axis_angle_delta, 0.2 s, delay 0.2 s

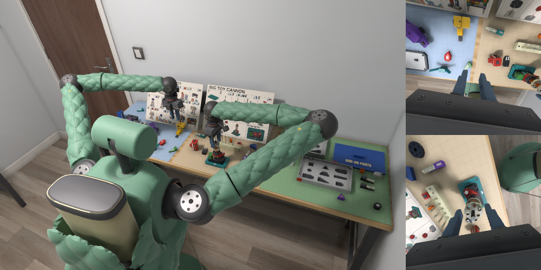R 561 -143 145, 0 -1 -100, -97 22 0, 51. L 637 122 212, 0 0 -100, -16 -99 0, 27. Camera -435 -554 1058, 71 34 -62, 36 -93 -10

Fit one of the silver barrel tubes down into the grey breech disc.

right position: 1.7 0.9 4.5; rotation: 0.09 -0.02 -1.00 0.7; gripper: 4.1
left position: 0.0 0.0 0.0
